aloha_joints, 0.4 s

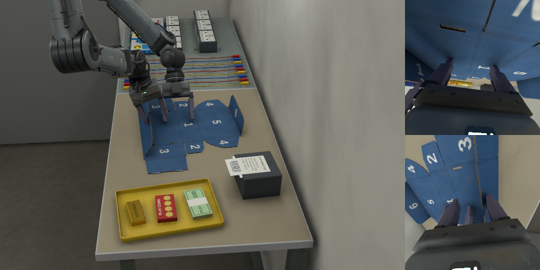R joints 5 23 -76 87 11 -60 -26, 253 -53 70, 28 2 -96, -96 -5 -28, 61. L joints 5 -2 -7 43 -45 -31 -50, 333 8 21, 3 -63 -78, 100 5 0, 84. Torso joints 701. Base. Camera 254 -1438 913, 9 83 -56, 99 -11 0
[0.093, -0.039, -0.122, 0.747, -0.779, -0.549, -0.881, 0.90, 0.084, 0.407, -1.322, 1.521, 0.194, -1.053, -0.447, 0.65, 0.701, 0.000, 0.000, 0.000]

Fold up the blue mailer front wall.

[0.086, -0.040, -0.134, 0.726, -0.747, -0.536, -0.903, 0.90, 0.111, 0.349, -1.311, 1.377, 0.181, -0.971, -0.437, 0.65, 0.699, 0.000, 0.000, 0.000]
